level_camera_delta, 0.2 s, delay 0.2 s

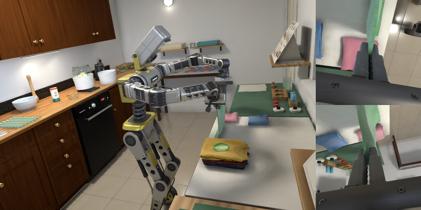R 287 490 1317, 28 73 62, -91 0 42, 5. L 374 488 1512, -8 98 -17, -91 0 42, 3. Base. Camera 1501, -4 31 95, 99 14 0

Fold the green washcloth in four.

R520512491500498500502 L519512493500498500497
